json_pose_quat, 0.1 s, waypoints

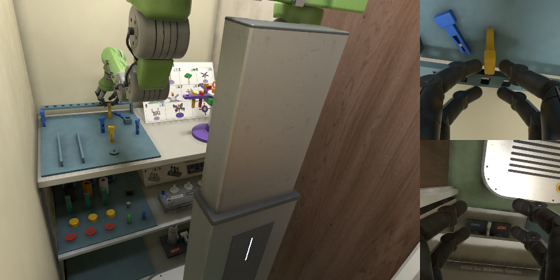R 215 -186 610, -21 0 -98, -17 99 3, 50, tips 18 -33 147, 18 33 147, -18 33 147, -18 -33 147. L 731 220 933, 40 8 -91, -18 98 0, 18, tips 19 17 147, 18 -17 147, -18 -17 147, -18 17 147. Base. Camera -535 403 1469, 74 -46 -49, -46 -88 13
{"right": {"position": [0.215, -0.186, 0.610], "rotation": [0.105, 0.086, -0.991, -0.008], "gripper": 0.050, "thumb": [0.018, -0.033, 0.147], "index": [0.018, 0.033, 0.147], "middle": [-0.018, 0.033, 0.147], "ring": [-0.018, -0.033, 0.147]}, "left": {"position": [0.731, 0.220, 0.933], "rotation": [0.205, -0.089, 0.974, 0.020], "gripper": 0.018, "thumb": [0.019, 0.017, 0.147], "index": [0.018, -0.017, 0.147], "middle": [-0.018, -0.017, 0.147], "ring": [-0.018, 0.017, 0.147]}, "base": [0.000, 0.000, 0.000]}

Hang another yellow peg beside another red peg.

{"right": {"position": [0.215, -0.185, 0.610], "rotation": [0.106, 0.082, -0.991, -0.008], "thumb": [0.019, -0.034, 0.146], "ring": [-0.018, -0.034, 0.147]}, "left": {"position": [0.730, 0.220, 0.934], "rotation": [0.201, -0.084, 0.976, 0.018], "gripper": 0.007, "thumb": [0.019, 0.012, 0.147], "index": [0.018, -0.012, 0.147], "middle": [-0.018, -0.012, 0.147], "ring": [-0.018, 0.012, 0.147]}, "base": [0.000, 0.000, -0.001]}
